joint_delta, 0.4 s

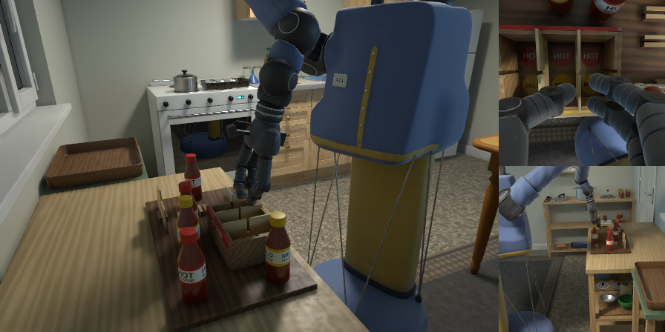R joints 128 -2 -125 110 -58 17 -53, 678 92 119, 19 -16 -97, -37 -93 8, 14, tips 0 -19 176, 15 17 178, -15 17 178. Torso joints 588. Base. Camera 1108 639 443, -58 -74 -35, -78 63 -3

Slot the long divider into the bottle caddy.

R518514513473460566605500t500501500i500500500m500499500 B500500500
